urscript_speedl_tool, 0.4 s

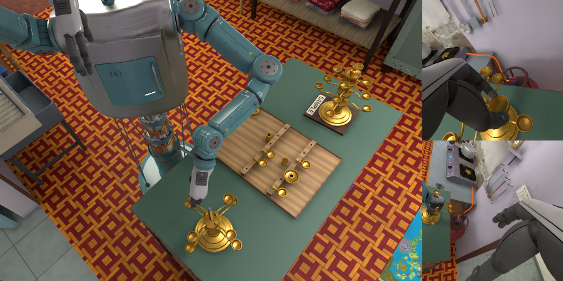R -331 484 579, 0 100 0, 15 0 -99, 96, tips 15 -12 123, 21 106 124, 4 106 125. L -118 911 371, -26 97 0, -4 -1 100, 17, tips 15 -24 124, 15 -66 125, 6 -45 63. Base. Camera 1939, -5 84 54, 100 7 0

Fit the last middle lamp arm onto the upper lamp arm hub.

speedl(in_tool([0.000, 0.000, 0.000, 0.00, 0.00, 0.00]), a=5) # right
rq_move(0) # right
set_thumb([0.000, 0.000, 0.000]) # right
set_index([0.000, 0.000, 0.000]) # right
set_middle([0.000, 0.000, 0.000]) # right
speedl(in_tool([-0.005, 0.000, 0.023, 0.00, 0.00, 0.00]), a=5) # left
rq_move(250) # left
set_thumb([0.000, 0.000, 0.000]) # left
set_index([0.000, 0.000, 0.000]) # left
set_middle([0.000, 0.000, 0.000]) # left
set_base([0.000, 0.000, 0.000])
